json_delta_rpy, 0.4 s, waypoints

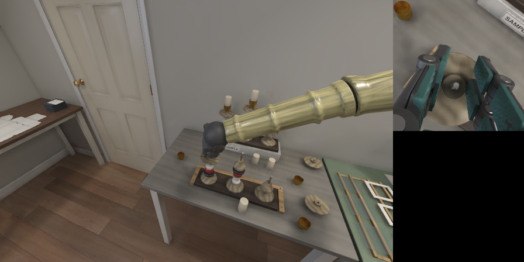R 675 83 204, 56 14 -82, 24 -97 0, 31. Base. Camera 136 20 695, 79 19 -58, 23 -97 0

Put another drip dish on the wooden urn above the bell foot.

{"arm": {"position": {"x": -0.1, "y": -0.1, "z": 0.7}, "rotation": {"roll": 0.1, "pitch": 0.1, "yaw": 0.0}, "grip": 0.41}}
